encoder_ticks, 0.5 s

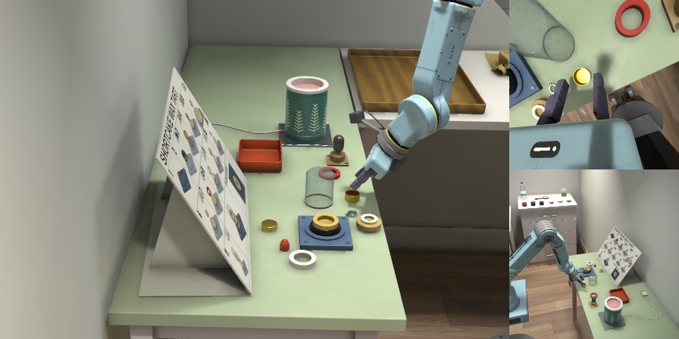R joints 6 38 22 129 68 -39 154, 551 43 50, 56 -18 -81, -31 -95 0, 40. Torso joints 490. Camera 753 1462 782, 1 -89 -46, -100 -2 1
2119,2480,2301,3513,2816,1601,3804,40,490

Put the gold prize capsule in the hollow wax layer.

2115,2515,2299,3493,2803,1584,3821,40,490
